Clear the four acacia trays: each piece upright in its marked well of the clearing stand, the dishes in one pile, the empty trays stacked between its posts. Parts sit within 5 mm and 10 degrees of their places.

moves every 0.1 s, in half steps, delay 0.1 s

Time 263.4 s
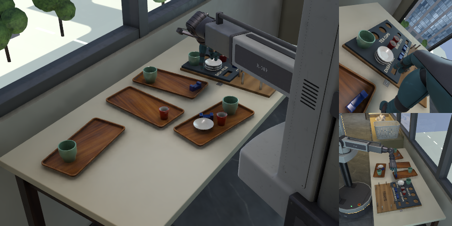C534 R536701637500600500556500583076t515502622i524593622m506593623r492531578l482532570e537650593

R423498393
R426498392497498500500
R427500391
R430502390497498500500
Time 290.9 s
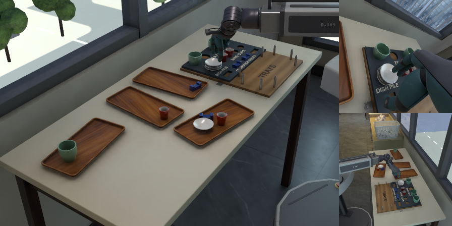C534 R547702652500600502484498599053t515513622i524581623m506581623r492531578l482532571e580650619

R493502375497516498500
R493502375497514498500
R492504377497514500500
R492504377497514500500
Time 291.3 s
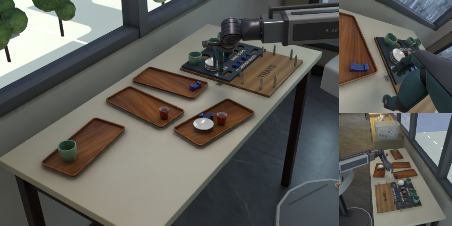C534 R546702625500600501495499600053t515514622i524581623m506581623r492531578l482532571e577650596

R492506374497512498500
R492508377497512498500
R493510382497512500500
R495512394497510500500
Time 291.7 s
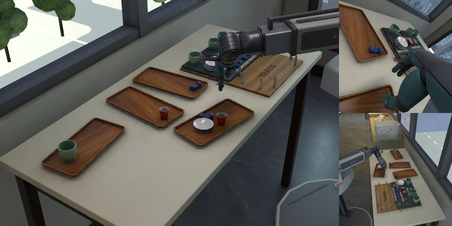C534 R545703599500600501505499600053t515514622i524581623m506581623r492531578l482532571e572651574

R495516406497508498500
R495520426497506498500
R495524446497506500500
R497526470
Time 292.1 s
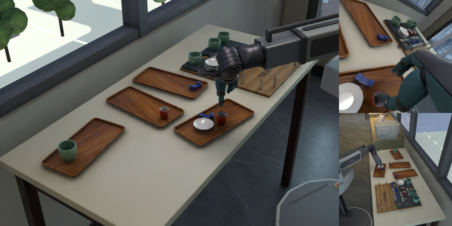C534 R544707578500600501511499599053t515514622i524581623m506581623r492531578l482532571e569654557

R498524489
R500516500
hold
hold
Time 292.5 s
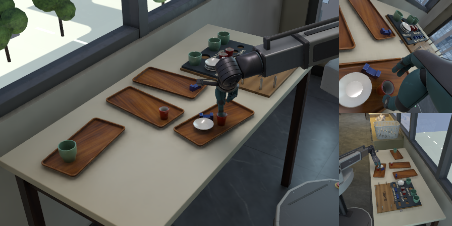C534 R543712574500600500513500599053t515514622i524581623m506581623r492531578l482532571e568658554

hold
R503508502
R503520502t500502500i500497500m500499500
R503528502t500505500i500494500m500495500
